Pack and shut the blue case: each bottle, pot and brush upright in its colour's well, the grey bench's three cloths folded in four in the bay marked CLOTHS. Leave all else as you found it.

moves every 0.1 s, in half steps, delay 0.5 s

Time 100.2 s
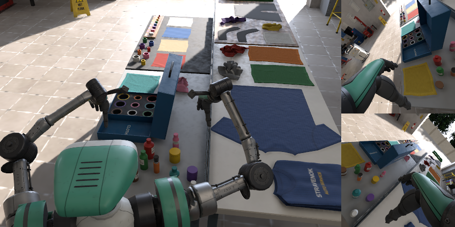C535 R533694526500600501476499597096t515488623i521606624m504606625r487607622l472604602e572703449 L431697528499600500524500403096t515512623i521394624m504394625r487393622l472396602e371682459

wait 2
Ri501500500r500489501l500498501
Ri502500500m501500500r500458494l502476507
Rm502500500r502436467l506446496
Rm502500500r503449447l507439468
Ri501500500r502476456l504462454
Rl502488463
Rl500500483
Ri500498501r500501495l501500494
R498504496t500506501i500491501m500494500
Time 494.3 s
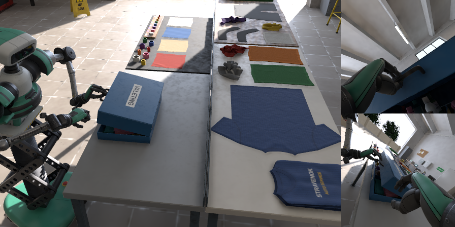C535 R391744581523588541543453577030t515524624i524569625m506569625r490540566l479539559e306713488 L401759668599506488494600501000t516459623i523449624m507452624r490457556l478458551e330729737

L494506501499500503500
hold
Lt499485494
Lm499505497
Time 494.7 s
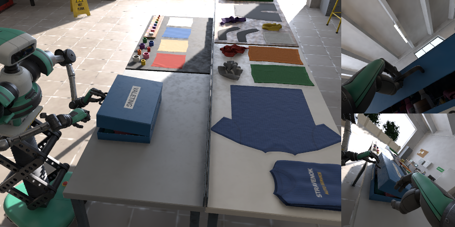C535 R391745581523588541543453577030t515524624i524569625m506569625r490540566l479539559e306713488 L399765668599508488492600501000t516460623i523449625m507452624r490457556l478458551e330731737

hold
L496504500
L494508501501500502500
L494514501
L494516501502500504500
L492516502
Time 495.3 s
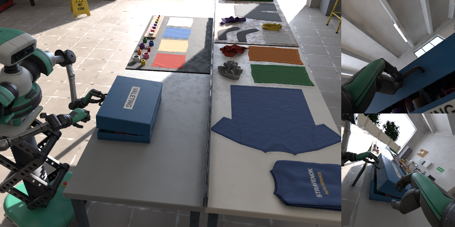C535 R391744581523588541543453577030t515524624i524569625m506569625r490540566l479539559e306713488 L399766669599509488491600501000t515460624i523449625m507453624r490457556l478458551e330732736

L494516501500500504500
L494514501
L494514501502500504500
L494514501502500504500
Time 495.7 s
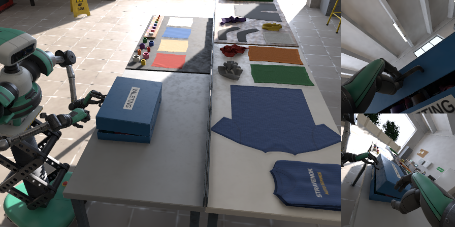C535 R391744581523588541543453577030t515524624i524569625m506569625r490540566l479539559e306713488 L398769669599510488490600501000t515460624i523449625m507453624r490457556l478458551e330733736

L494514501
L496512500t498487495i498510496
L496512500502500504500
L496512500
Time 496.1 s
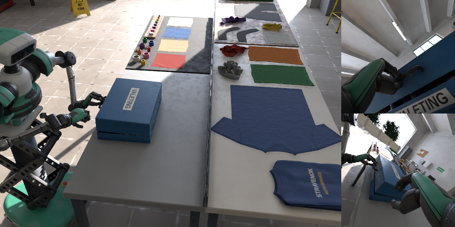C535 R391744581523588541543453577030t515524624i524569625m506569625r490540566l479539559e306713488 L398772669599512488488599501000t515459624i523449625m507452624r490457556l478458551e330734735

L496510500
hold
hold
hold
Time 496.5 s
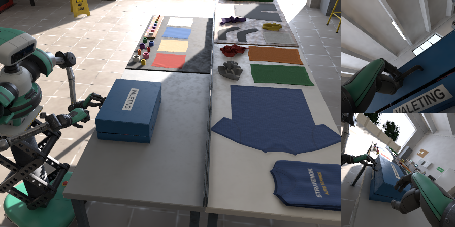C535 R391744581523588541543453577030t515524624i524569625m506569625r490540566l479539559e306713488 L398774669598513488487599501000t516458623i524447626m507451624r490457556l478458551e330735735

L496506500
hold
L497506499
L497506499
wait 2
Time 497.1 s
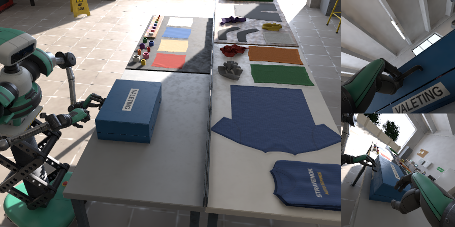C535 R391744581523588541543453577030t515524624i524569625m506569625r490540566l479539559e306713488 L397775669598514487486599501000t516458623i525448626m507451624r490457556l478458551e330736735

hold
L497506499
hold
L497506499t498489496
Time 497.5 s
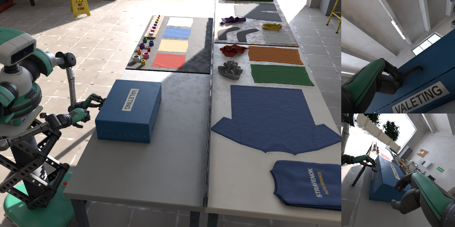C535 R391744581523588541543453577030t515524624i524569625m506569625r490540566l479539559e306713488 L397775669598514488486599501000t516458623i525448626m507451624r490457556l478458551e331736735

L497508499t501486495
hold
Lm498507497
hold
L497506499
Rt500497500i500503500m500503500 Lt500491496i497509497m500505497
Rt500491500i500509500m500509500 L497502499t500497499i499503499m500502499
Rt500486500i500514500m500514500 L497500499t500501500i500499500m500499500
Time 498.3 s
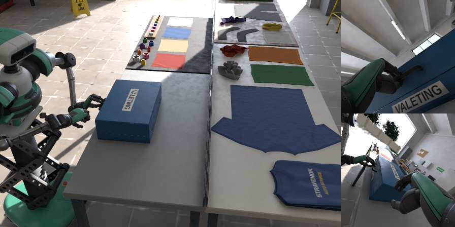C535 R390744581523588541543453577030t515524624i524569625m506569625r490540566l479539559e306713488 L397776669598513488487599501000t516457623i525447626m507451624r490457556l478458551e331736734

Rt500483500i500517500m500517500 L497498499t500501500m500498500
Rt500482500i500518500m500517500 L497494499t500502500i500499500m500498500
Rt500482500i499514500m500517500 Lt500502500i500498500m500498500
Rt500483499i499513500m500518500 Lt500505500i500494500m500493500r500501501l500501501
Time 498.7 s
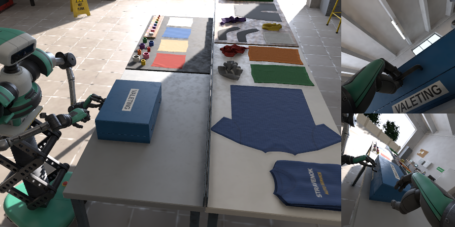C535 R391744581523588541543453577033t515523624i524571625m506571625r490540566l479539559e306713488 L397776669598514487487599501000t516457623i525446626m506451625r490457556l478458551e331736734

Rt500488499i500509500 Lt499513500i499489500m500486500r500501502
L498500501t499520499i499485499m500482500r500502506l501502505
Ri500504499 L496500502t499520500i499484499m500481500r500501504l501501504
Ri500503499 L494500501t500518500i499484499m500482500r500503504l501501506
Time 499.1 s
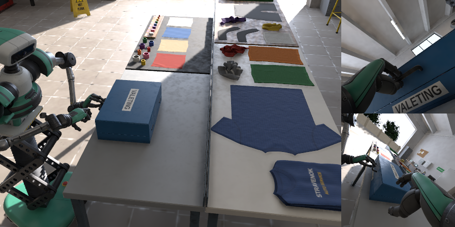C535 R391744581523588541543453577074t515503625i524592625m506591625r490540566l479539559e306713488 L397775669598514487486599502000t516460624i525444626m506449625r490457556l478458551e330736735

L487498502t500517501i500483500m500482500r500502503
L481498502t500518500i500483500m500482500r500501503l500501504
L473496504t500518500i500485500m500482500l500500502
L468494506t500517499i500483499m500483500r500499502l500500501
